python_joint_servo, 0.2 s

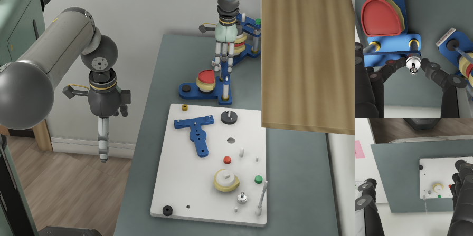R joints 131 37 -104 139 -72 30 103, 351 -133 379, 0 0 -100, 0 100 0, 126, tips 0 -75 145, 23 74 147, 0 74 147, -23 74 147. L joints 89 38 -129 38 -63 29 6, 626 524 129, -1 0 -100, 3 100 0, 19, tips 0 19 144, 23 -86 142, 0 -18 146, -23 -79 144. Torso joints 896. Base. Camera 585 -939 1223, -6 72 -70, 100 9 0
right.servo_j([2.291, 0.639, -1.823, 2.423, -1.254, 0.516, 1.794])
right.gripper.move(0.126)
right.move_thumb(0.000, -0.075, 0.145)
right.move_index(0.023, 0.074, 0.147)
right.move_middle(0.000, 0.074, 0.147)
right.move_ring(-0.023, 0.074, 0.147)
left.servo_j([1.561, 0.665, -2.244, 0.670, -1.101, 0.512, 0.106])
left.gripper.move(0.019)
left.move_thumb(0.000, 0.019, 0.144)
left.move_index(0.023, -0.086, 0.142)
left.move_middle(0.000, -0.018, 0.146)
left.move_ring(-0.023, -0.079, 0.144)
torso.move(0.896)
base.move(0.000, 0.000, 0.000)

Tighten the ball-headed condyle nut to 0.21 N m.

left.servo_j([1.560, 0.666, -2.242, 0.676, -1.101, 0.509, -0.048])
left.gripper.move(0.005)
left.move_thumb(0.000, -0.007, 0.131)
left.move_index(0.023, -0.085, 0.142)
left.move_middle(0.000, 0.021, 0.123)
left.move_ring(-0.023, -0.078, 0.145)
base.move(0.000, 0.000, -0.001)
